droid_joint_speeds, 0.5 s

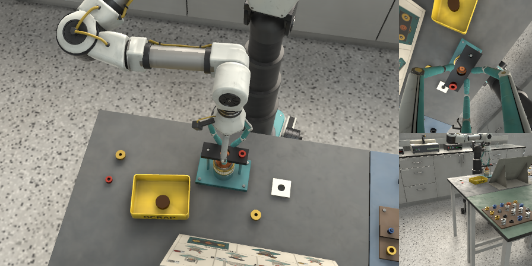R joints 65 31 -94 133 62 -92 -87, 357 -6 914, 0 0 -100, -99 -16 0, 39, tips 0 -38 199, 17 12 197, -15 13 197. Torso joints 466. Base. Camera 937 137 2065, -46 -17 -87, -34 94 -1

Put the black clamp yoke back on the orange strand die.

[-0.01, 0.00, -0.01, -0.01, -0.02, 0.01, 0.00, 0.86, 0.000, 0.000, 0.000, 0.000, 0.000, 0.000, 0.000, 0.000, 0.000, 0.000, 0.000, 0.000, 0.000]
